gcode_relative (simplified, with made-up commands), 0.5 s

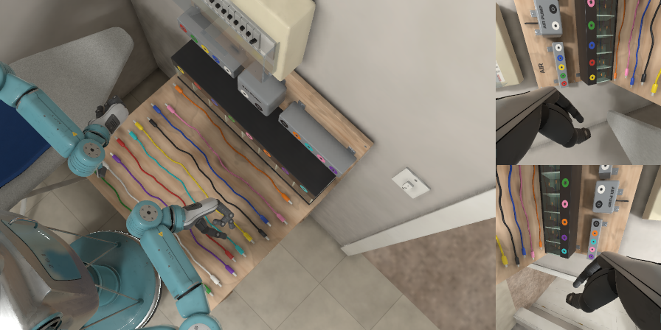R 490 -292 277, 9 -78 -61, 99 11 0, 6, tips 15 31 124, 15 62 125, 6 44 74. L 494 167 277, 10 78 -62, -99 13 0, 6, tips 15 -31 124, 15 -62 125, 6 -44 74. Base. Camera 435 -420 1486, 17 17 -97, 71 -71 0

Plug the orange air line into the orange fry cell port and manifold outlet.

T1 G91 G1 X0.3 Y-0.6 Z-49.2 A0.3 B0.3 C0.0 S6.6
T2 G91 G1 X0.5 Y-0.4 Z-48.6 A0.0 B0.0 C0.0 S6.5
